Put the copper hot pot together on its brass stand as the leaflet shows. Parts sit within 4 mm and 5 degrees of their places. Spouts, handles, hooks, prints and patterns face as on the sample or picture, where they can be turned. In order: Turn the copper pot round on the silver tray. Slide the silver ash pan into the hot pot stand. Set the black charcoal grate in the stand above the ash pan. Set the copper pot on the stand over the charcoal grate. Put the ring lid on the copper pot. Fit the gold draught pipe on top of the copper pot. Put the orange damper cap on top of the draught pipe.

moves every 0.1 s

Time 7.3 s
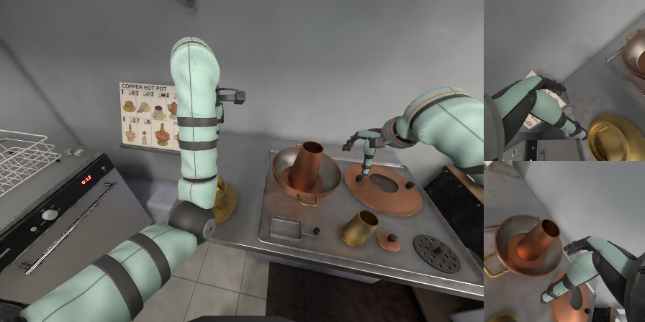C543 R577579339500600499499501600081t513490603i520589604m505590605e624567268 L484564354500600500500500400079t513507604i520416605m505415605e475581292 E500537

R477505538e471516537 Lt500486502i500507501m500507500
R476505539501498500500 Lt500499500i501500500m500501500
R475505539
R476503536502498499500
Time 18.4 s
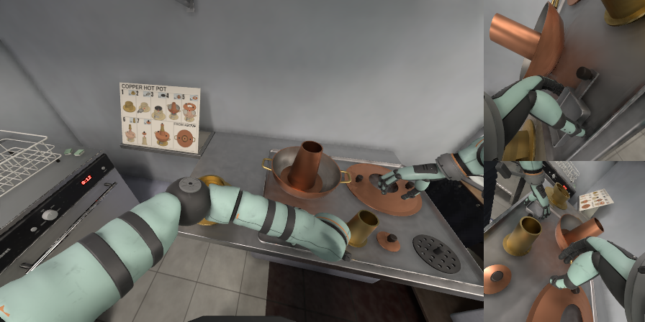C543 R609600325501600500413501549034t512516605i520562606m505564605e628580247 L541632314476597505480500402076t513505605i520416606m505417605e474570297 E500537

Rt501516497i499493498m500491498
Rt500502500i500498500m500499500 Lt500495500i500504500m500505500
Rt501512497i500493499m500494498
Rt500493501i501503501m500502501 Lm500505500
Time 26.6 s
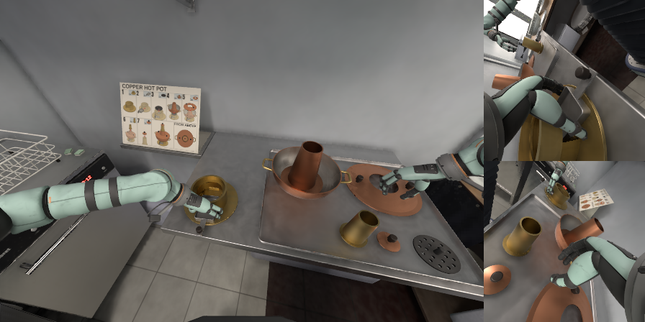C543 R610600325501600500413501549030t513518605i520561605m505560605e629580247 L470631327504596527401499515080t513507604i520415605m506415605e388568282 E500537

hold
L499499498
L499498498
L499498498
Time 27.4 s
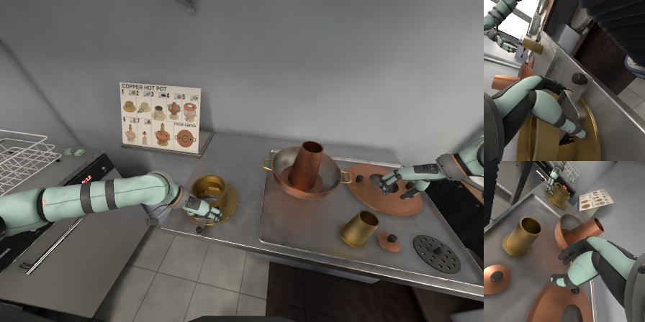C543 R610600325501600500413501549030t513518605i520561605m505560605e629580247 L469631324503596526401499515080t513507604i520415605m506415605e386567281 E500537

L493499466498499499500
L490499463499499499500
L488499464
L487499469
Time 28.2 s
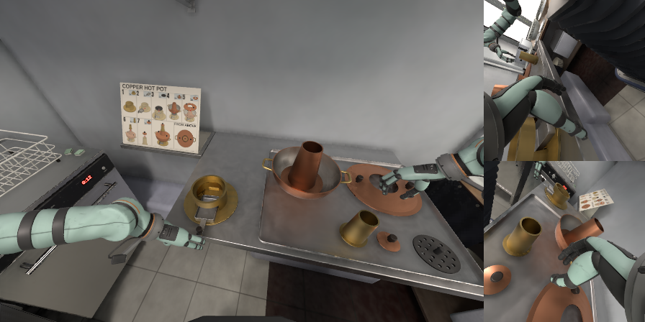C543 R610600325501600500413501549030t513518605i520561605m505560605e629580248 L459631303504597525401500513080t513507604i520415605m506415605e374561265 E500537

L490499509
L495499515
L500499517
L502499518
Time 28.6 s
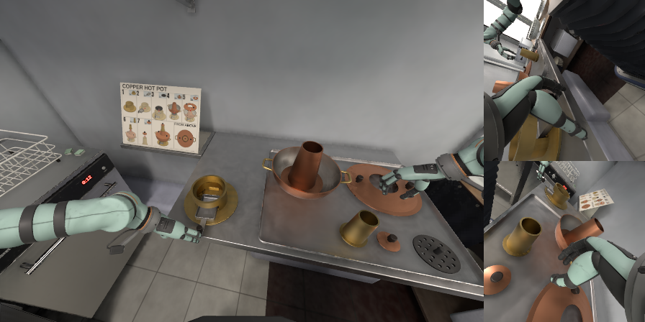C543 R610600325501600500413501549030t513518605i520561605m505560605e629580248 L456631307504597524401501513080t513507604i520415605m506415605e375561266 E500537

L502499517
L502498515
L501498512
L500499507
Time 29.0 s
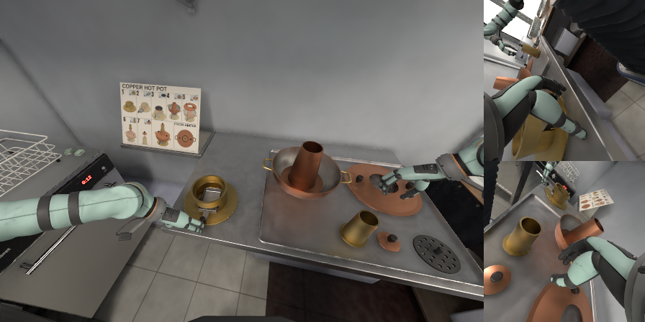C543 R610600325501600500413501549030t513518605i520561605m505560605e629580247 L456631315504597524401500513080t513507604i520415605m506414605e377562270 E500537

L500499502
hold
hold
R505502494500503500500 L499492496
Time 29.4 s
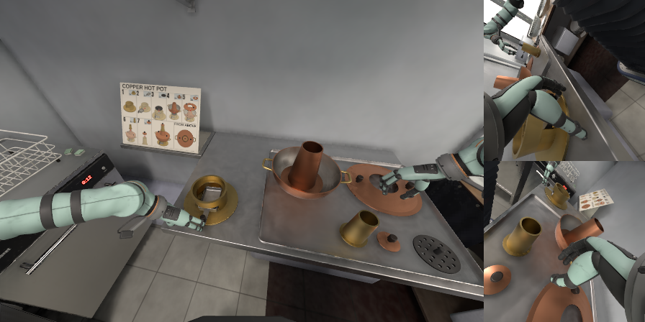C543 R610600324501600500413501550030t513518605i520561605m505560605e629580247 L457631316504597525401500513080t513507604i520415605m506414605e377563270 E500537

R512505489500506500500 L499485493
R520509482500509500500 L499480490
R527513477500512500500 L499478490
R532515474500514500500 L499480492498499501500
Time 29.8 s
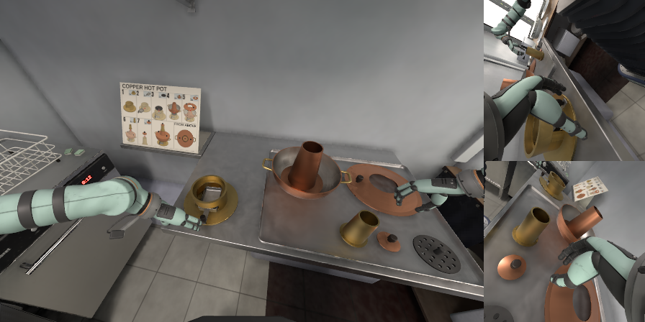C543 R620606317500600500422500563030t513518605i520561605m505560605e630583237 L456622313503597524401500513080t513507604i520415605m506414605e375557268 E500537

R533516473500514500500e498513470 L499481496496498501500
R532518472500515500500e495515471 L498476501493497500500
R531520472499515500500e493515471 L497470504490496500500
R528521473499514499500 L497466506489495501500
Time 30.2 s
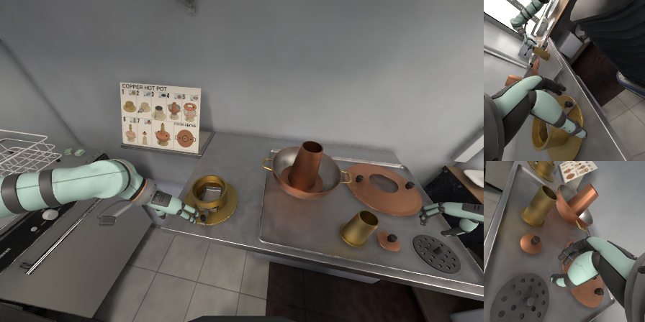C543 R634614305499600500438500579030t513518605i520561605m505560605e628588224 L455611313501599513400500508080t513507604i520415605m506414605e375551268 E500537

R525520475500513499500 L498467506488494501500
R519515480500510500500 L498474505490495501500
R512510486500507500500 L498483503494497501500
R505504493 L499492502497498500500
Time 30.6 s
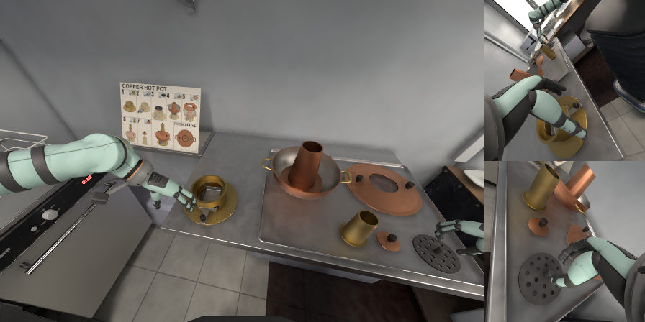C543 R642621297499600500449499586030t513518605i520561605m505560605e625593216 L455601315499600501400499501080t513507604i520415605m506414605e377546271 E500537

R500500498 L499497500
hold
hold
R499506500500501500500 Lt500497500i500503500m500502500
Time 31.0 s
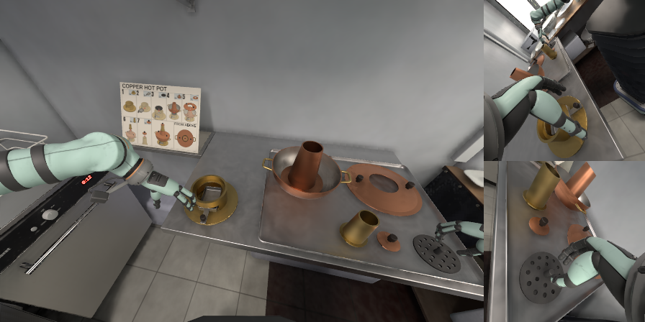C543 R642621297500600500449500586030t513518605i520561605m505560605e625593215 L455601315500600500400500501080t513507604i520415605m506414605e377546271 E500537

R499514500 Lt500491500i500508500m500508500
R500516499 Lt500488500i500512500m500512500
R500514499500500499500 Lt500489500i500511500m500512500
R499511499 Lt500489500i500511500m500512500
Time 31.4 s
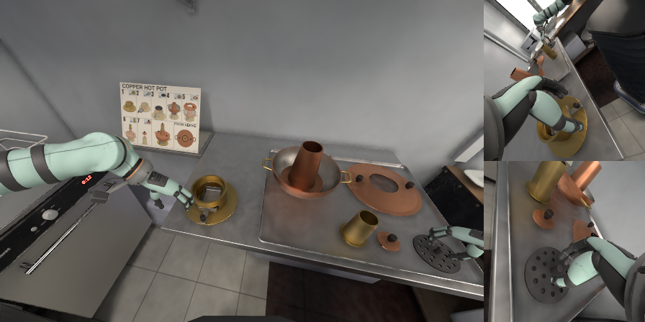C543 R642629297500600500450500587030t513518605i520561605m505560605e623597216 L455601315500600500400500501056t513495605i520427605m506426605e377546271 E500537

R499508499 Lt500488500i500511500m500512500
R499504499 Lt500488500i500511500m500512500
Lt500489500i500510500m500511500
Lt500495500i500506500m500505500
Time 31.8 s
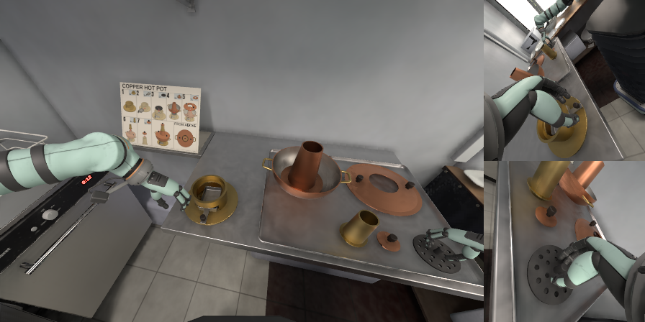C543 R642631297500600500450500587030t513518605i520561605m505560605e622598216 L455601315500600500400500501030t513482605i520440606m506440606e377546271 E500537

Lt500497500i500504500m500504500
hold
Rt500506500i500495500m500495500 Lt500493499i499505499m500505499
Lt500499500i500501500m500501500
Rt500506500i500494500m500495500 Lt500499500i500499500m500499500
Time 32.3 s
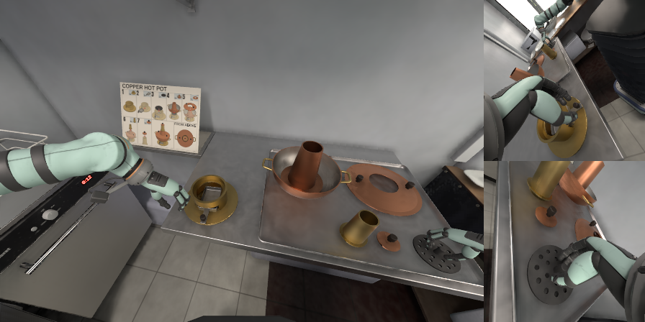C543 R642631297500600500450500587023t513522605i520558606m505557605e622598216 L455601315500600500400500501021t513478604i520445605m506444605e377546271 E500537

Rt500505500i500494500m500495500 Lm500498500
Rt500504500i500494500m500495500 Li500499500
Rt500505500i500494500m500495500
Rt500505500i500494500m500495500
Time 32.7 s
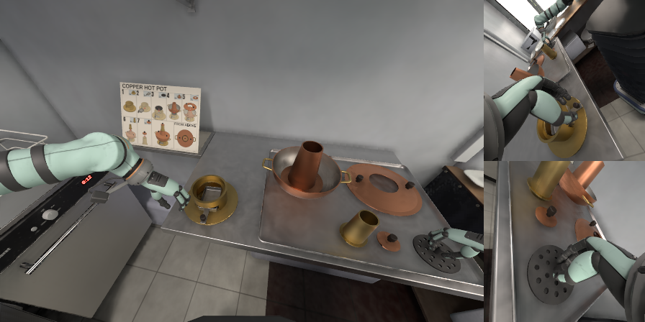C543 R642631297500600500450500587012t513526605i520551606m505552605e622598216 L455601315500600500400500501024t513479605i520442605m506442605e377546271 E500537

Rt500501500i500494500m500495500
Rt500499500i500494500
Rt500503499i499498499m500498499
Rt501510497i499497498m500497498
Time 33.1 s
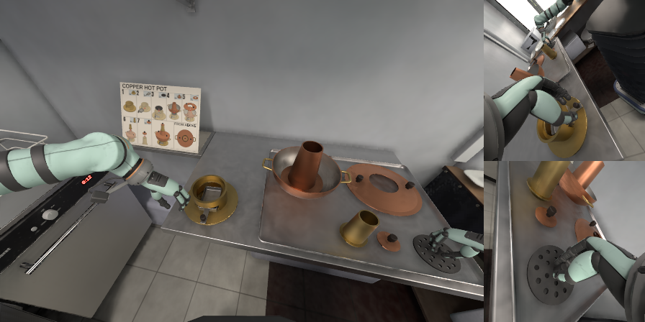C543 R642631297500600500450500587008t513526605i521546606m505548606e622598216 L455601315500600500400500501024t513479605i520442605m506442605e377546271 E500537

Rt501516495i498496498m500495497
Rt501513496i499496499m500496498
hold
Rt500510497i499495498m500495498
hold
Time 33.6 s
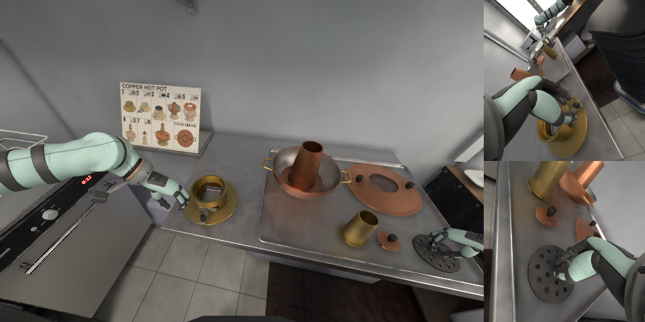C543 R642631297500600500450500587006t513529604i520546606m505549606e622598216 L455601315500600500400500501024t513479605i520442605m506442605e377546271 E500537

hold
R499488499
R499476499500498500500
R496464501500495500500e512482503
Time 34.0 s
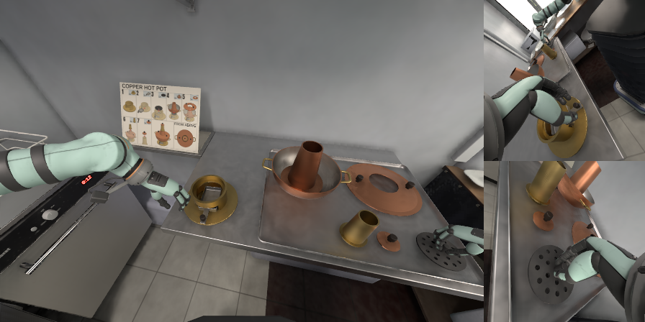C543 R642625297500600500448500586006t513529604i520546605m505549606e623595215 L455601315500600500400500501024t513479605i520442605m506442605e377546271 E500537

R492454502500492500500t501512496m499493497e514477506
R487452504500491500500t502514496i498495498
R482456506500491500500t502514495i498494498m499492496
R475461509500491500500m500492496
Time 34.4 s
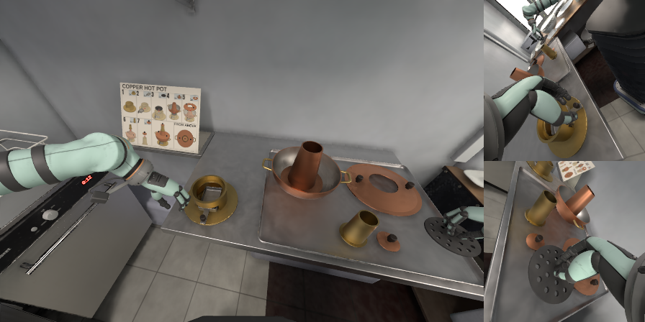C543 R635606300501600500437501578005t513530604i520547606m504549606e629585218 L455602315500600500400500501024t513479605i520443605m506442605e377546271 E500537

R468466511500490501500
R461472514500490501500i499493497
R457477516500490500500
R453482518501489500500e503492524
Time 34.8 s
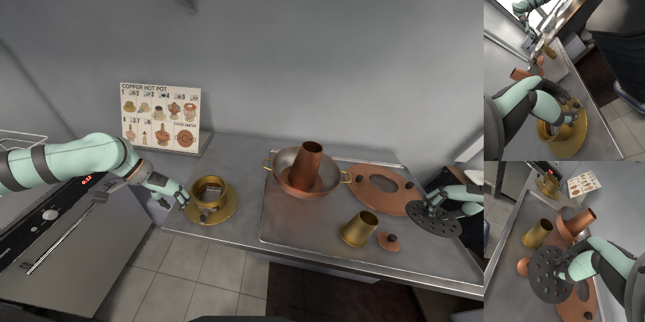C543 R618595307501600499426502567005t513530604i520546605m505549606e633576224 L455602315500600500400500501024t513479605i520443605m506442605e377546271 E500537

R450487519501489501500
R449492519500489501500
R449494518500489501500
R449496518501490501500e494503536
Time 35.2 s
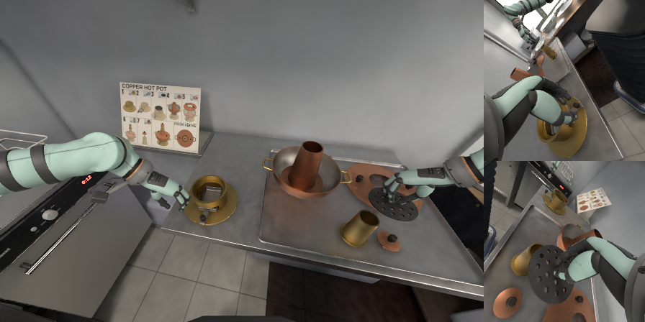C543 R596593315501600499416502554005t513530604i521546605m505549606e633573237 L455601315500600500400500501024t513479605i520443605m506442605e377546271 E500537

R448497518501490501500
R448498517501489501500
R448499517501489501500
R447499516501489501500e480512544
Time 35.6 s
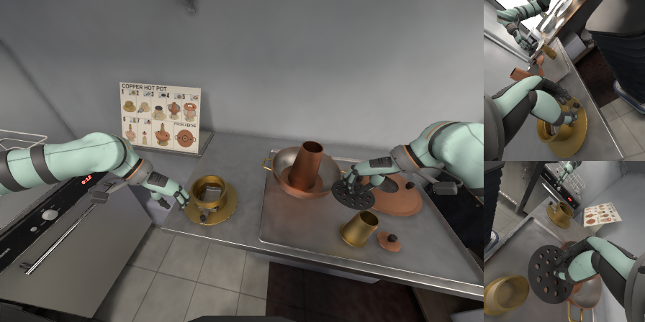C543 R574593323501600499408501540005t513530604i521546605m505549606e629574254 L455601315500600500400500501024t513479605i520443605m506442605e377546271 E500537

R447499515501489501500e475513544 Le501497502
R447500515501489501500t500513496i498494498
R446500514501489501500
R446501512501489501500
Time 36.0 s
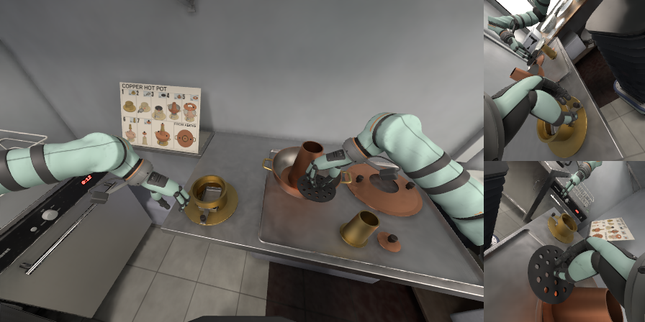C543 R551594329501600499403501524005t513530605i520546605m505549606e617578272 L455602315500600500400500501024t513479605i520443605m506442605e377545270 E500537

R446501512501489500500
R446502511501489500500e459509535
R446502510501489501500
R445502510501489501500
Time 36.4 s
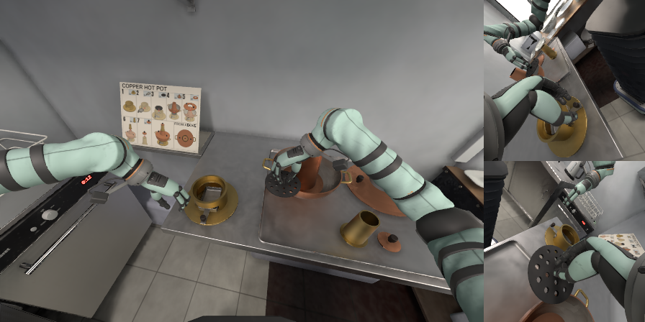C543 R529596334501600499400501507005t513530605i520546605m505549606e601581287 L455602315500600500400500501024t513479605i520443605m506442605e378545270 E500537

R445503509501489501500
R446503508501489501500
R446504507501489500500
R446505507501489500500e447500516
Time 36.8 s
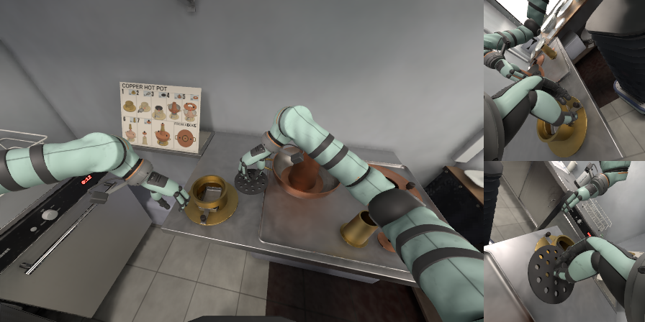C543 R505599339501600499400501491005t513530605i520546605m505549606e581580298 L455601314500600500400500501024t513479605i520443605m506442605e378545270 E500537

R446506507501490501500
R446507507501490501500
R448508507501489501500
R454511505501490501500
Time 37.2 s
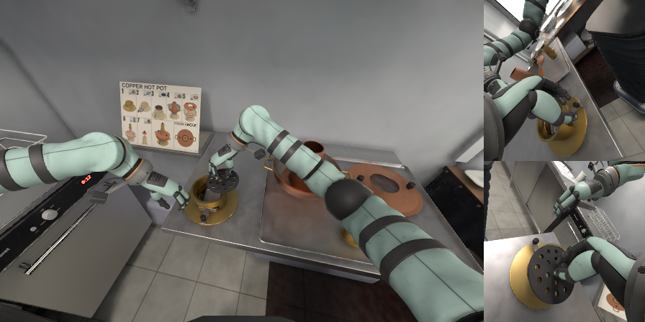C543 R483603342500600499403500475005t513530605i520546605m505549606e558577302 L455601314500600500400500501024t513479605i520443605m506442605e378545270 E500537

R461513504502492500500
R474513502502494500500
R485512499501495501500
R494506499
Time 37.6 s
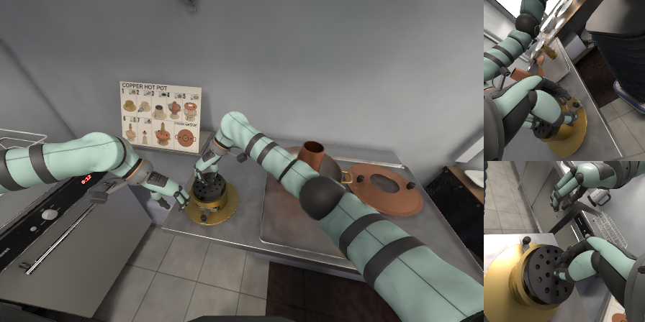C543 R473609344500600499406500467005t513530605i520546605m505549606e543574301 L455601314500600500400500501024t513479605i520443605m506442605e378545270 E500537

hold
R501498498
hold
hold
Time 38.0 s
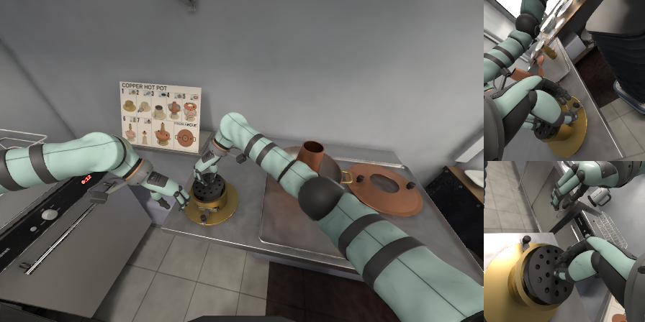C543 R472610344500600500406500467005t513530605i520546605m505549606e542574301 L455601314500600500400500501024t513479605i520443605m506442605e378545270 E500537

hold
R502497498
hold
hold
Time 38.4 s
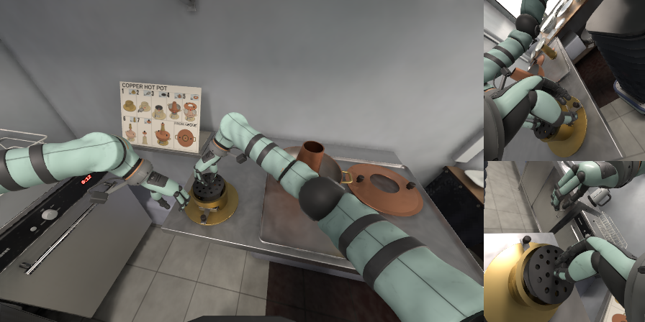C543 R473610344500600500406500467005t513530605i520546605m505549606e542574301 L455601314500600500400500501024t513479605i520443605m506442605e378545270 E500537

R502497498
hold
hold
R502504497500500501500
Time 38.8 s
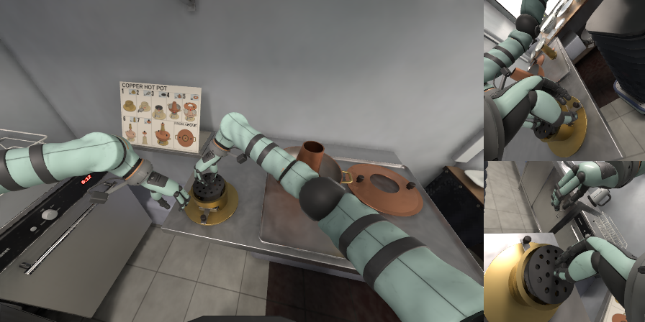C543 R473610344500600500406500467005t513530605i520546605m505549606e542575301 L455601314500600500400500501024t513479605i520443605m506442605e378545270 E500537

R503510496501499503500
R503511496
R502511498
R501509498
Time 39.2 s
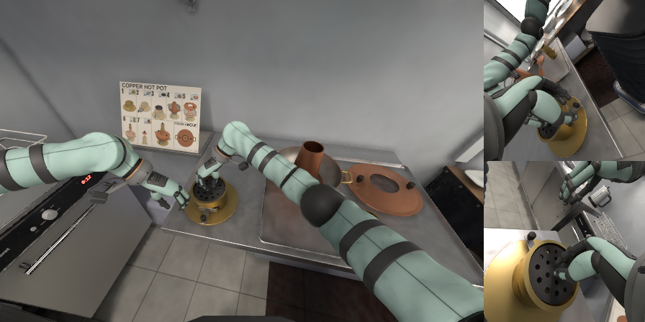C543 R473616343497600501406498466005t513530605i520546605m505549606e544579299 L455601314500600500400500501024t513479605i520443605m506442605e378545270 E500537

R501506498
R501502498
Ri499495498
hold
hold
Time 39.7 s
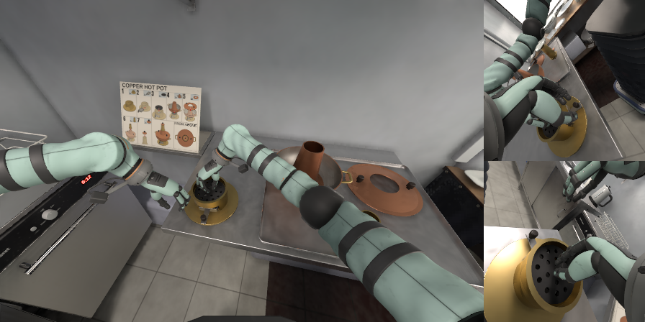C543 R473618343497600501406498466005t513530605i520546605m505549606e543580299 L455601314500600500400500501024t513479605i520443605m506442605e378545270 E500537

R501498499t500507498i499498499m500496498 L505499502
Rt500499500i499500500m500499500 L509499506500500499500
R502497499i500501500m500501500 L515499508500499498500
Rt500498500i500501500m500502500 L522500508500498498500
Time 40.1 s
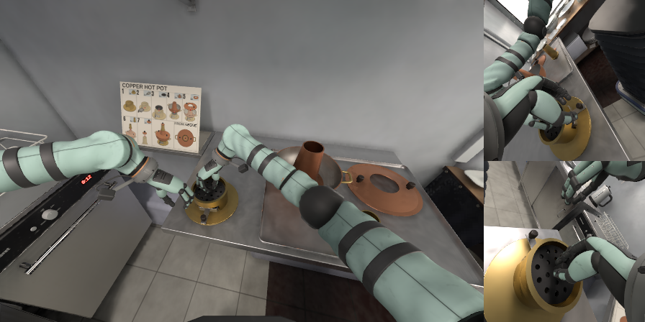C543 R473617343497600501406498466008t513528605i520547606m505550606e543580299 L459602317501600500400501500024t513479605i520443605m506442605e380546274 E500537

R501496499t500498500i500502500m500502500 L528500507500498497500
R501495498t500498500i500503500m500503500 L533500507501498496500
R501490498t500493500i500511500m500508500 L535501505501498497500
R502483498t500491499i500512499m500509499 L536501503501498497500
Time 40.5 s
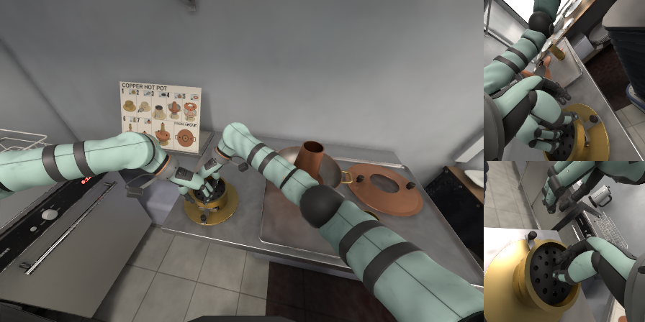C543 R473615343497600501406498466015t513525605i520551606m505554606e544579299 L472603320506600500400506497024t513479605i520443605m506442605e387550282 E500537

R502478499i500510500 L534500503500498496500
R503476499499501501500t500496500 L531500503500498496500
R511478502499502501500i500501500 L526500505501498497500e518503515
R521480505499504502500 L522499507501498498500
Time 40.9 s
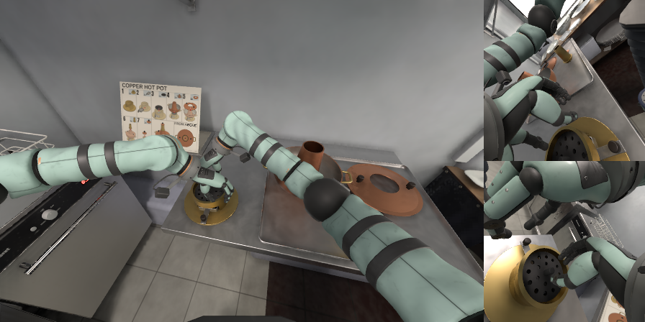C543 R475606343497600500406497467030t512518605i520561605m505561605e546576301 L486603323511599500401511494024t513479605i520443605m506442605e394552290 E500537

R534481510499506503500 L518498509501498498500
R543481514499507503500 L513498511
R548481515499508503500 L508498513500499498500
R549483515499508504500 L504497515500499497500
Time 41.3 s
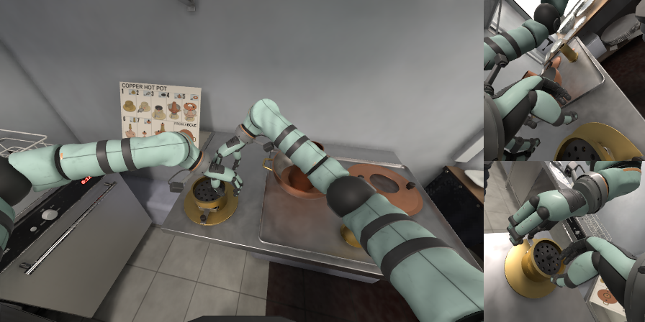C543 R492598349492600499403492478030t512518605i520560605m505561605e560576302 L491603328513599500401513492024t513479605i520443605m506442605e399554293 E500537

R548484514499508504500 L500496518501499498500
R549484513499508503500 L496495521501498498500
R549483512499507503500 L490495524501498497500
R549483511499507504500 L485495527501498497500
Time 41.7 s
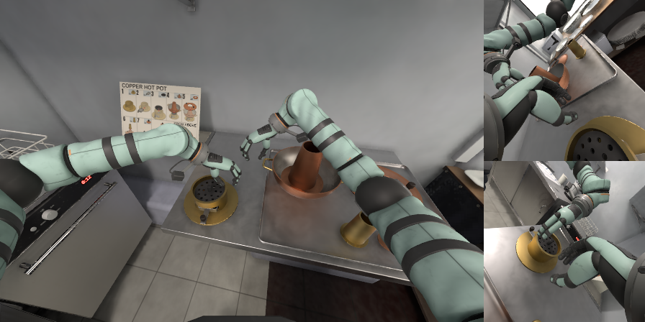C543 R513592356486599499402486489030t512518605i520560605m505561605e575575301 L489602338517599501402517490024t513479605i520443605m506442605e400557294 E500537

R550483510499508504500 L483495528501498497500
R550483509499508504500 L482495529501498497500
R550483508500508503500 L483497527501498497500
R549483507500508503500 L485499524501498497500
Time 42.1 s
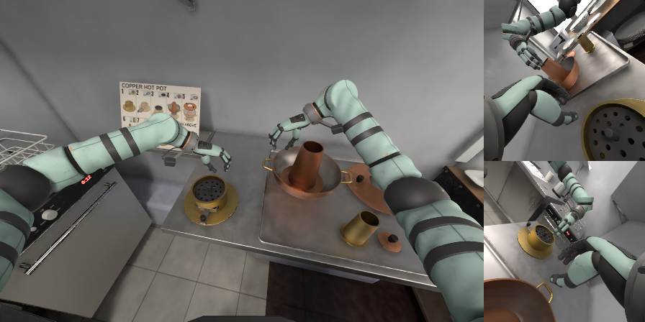C543 R532585360480598500402480500030t512518605i520560605m505561605e588572298 L482601349521598502403522488024t513479605i520443605m506442605e401560294 E500537

R549483506500508504500 L488501518501498498500
R547484505500507503500 L491503513500498498500
R537487504500506502500 L494505508
R525490503500504502500 L496505504501499499500
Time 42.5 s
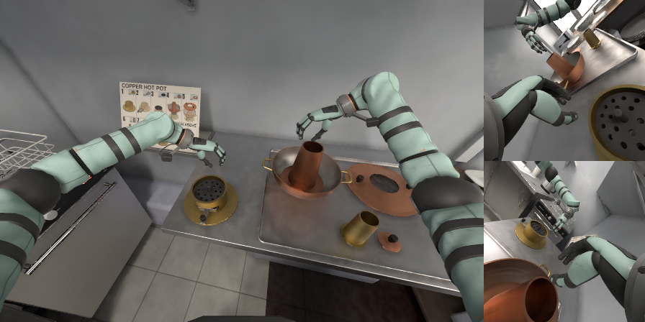C543 R554579364475597503404475512030t512518605i520560605m505561605e596567295 L477602358525597503404525486024t513479605i520443605m506442605e403563295 E500537

R512494501500502501500 L497503501
R503497499
hold
hold
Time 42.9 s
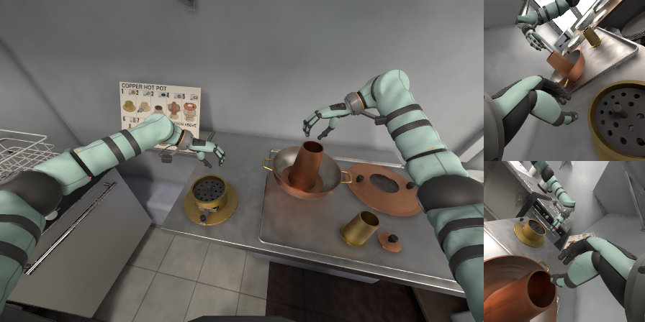C543 R558577364474597503404474514030t512518605i520560605m505561605e597566295 L477604358525597504404526485024t513479605i520443605m506442605e403564295 E500537

hold
hold
R498499498
L501498498
hold
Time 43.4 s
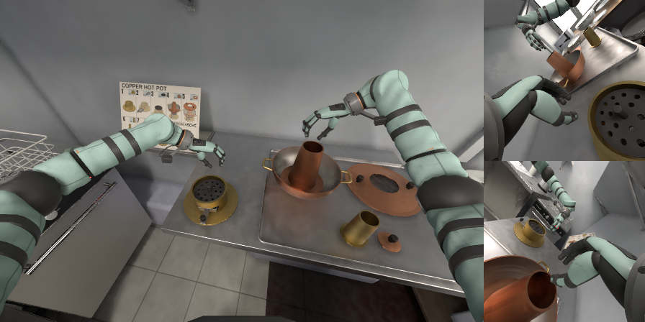C543 R558577364474597503404474514030t512518605i520560605m505561605e597567295 L477603358525597504404526485024t513479605i520443605m506442605e403564295 E500537

hold
hold
B501500495
B505498482
B509495465
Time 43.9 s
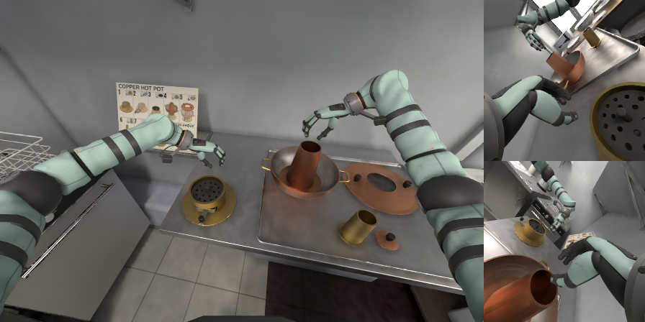C543 R558577364475597504404474514030t512518605i520560605m505561605e598567295 L477603358526597504405526485024t513479605i520443605m506442605e404564296 E500537

B512493450
B513492442
R503500500 B514492442
B512493449
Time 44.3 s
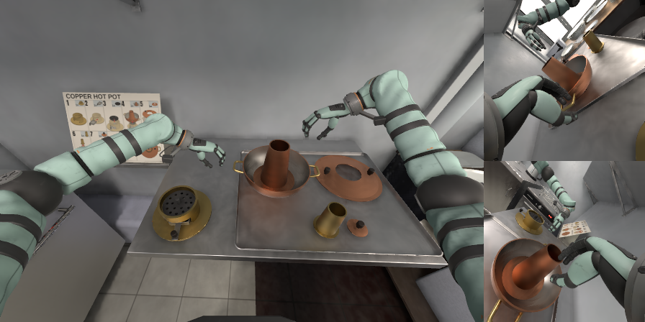C543 R557578364474597503404474514030t512518605i520560605m505561605e596566294 L477604358525597504404526485024t513479605i520443605m506442605e403564294 E500537

B509495463
B504498481
hold
hold
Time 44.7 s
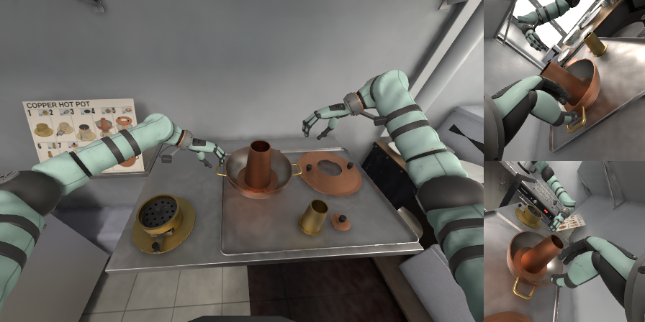C543 R557578364474597503405474514030t512518605i520560605m505561605e596567294 L477603358525597504404525485024t513479605i520443605m506442605e402564294 E500537

hold
hold
hold
L501499500
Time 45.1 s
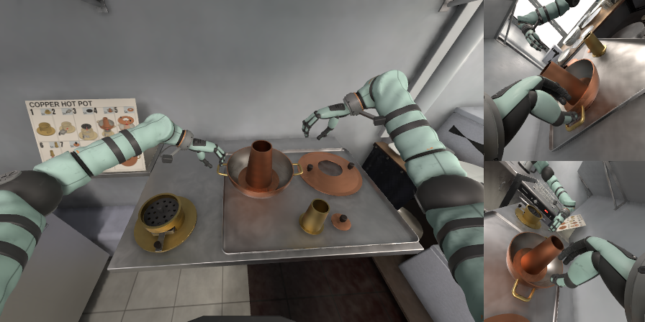C543 R557578364474597503404474514030t512518605i520560605m505561605e597567295 L477604358525597504404526485024t513479605i520443605m506442605e403564295 E500537

hold
hold
hold
R500509499t500503500m500499500 L499497504
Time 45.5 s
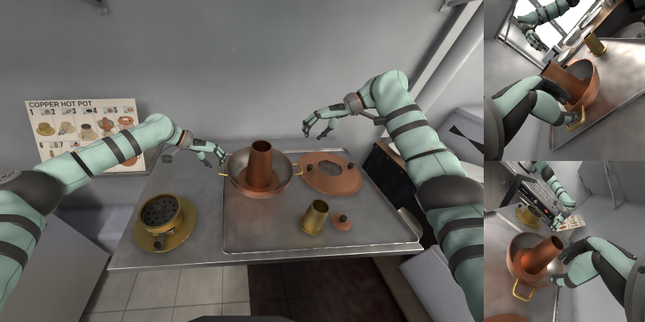C543 R558577364474597503404474514030t512518605i520560605m505561605e597567295 L477603358525597504404526485024t513479605i520443605m506442605e403564295 E500537

R501521500 L499497510
R502532501t501508499i499498500m500497500 L499497513
R504541501t500502499i499500500m501500500 L499497513
R502542501t500506499i499497500m500498500 L500500510
